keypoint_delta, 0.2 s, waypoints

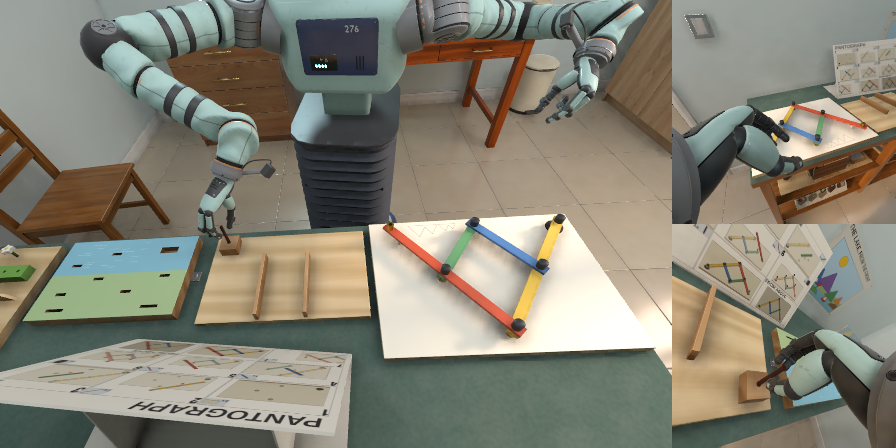R -280 494 430, -9 99 -13, -57 -16 -81, 21, tips 13 23 104, 20 56 105, 5 56 105. L 408 350 582, -64 77 -6, -9 0 100, 16, tips 13 -20 105, 13 -60 106, 5 -37 62. Base. Camera 1380, -5 75 66, 100 7 0

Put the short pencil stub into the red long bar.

R500500500498499497503500504t500503500i500497500m500497500 L500500500500500505500500496t500500500i500500499m500500500 B500500500
